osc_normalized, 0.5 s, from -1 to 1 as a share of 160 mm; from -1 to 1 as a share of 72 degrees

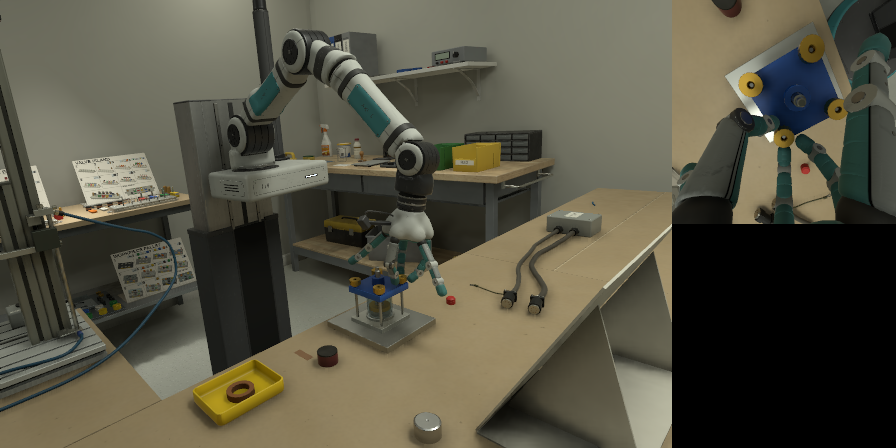R 649 -82 115, -13 -11 -99, -5 99 -10, 30, tips 0 -23 146, 109 -36 133, 14 19 146, -13 19 146, -113 -37 129. Camera 1165 -801 465, -68 70 -25, 73 68 -8

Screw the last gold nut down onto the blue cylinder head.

[0.003, 0.000, -0.001, 0.096, 0.083, 0.739, 0.74, 0.000, 0.027, -0.002, 0.000, 0.002, 0.000, -0.018, -0.025, 0.000, 0.015, -0.027, 0.001, 0.000, 0.000, 0.000]
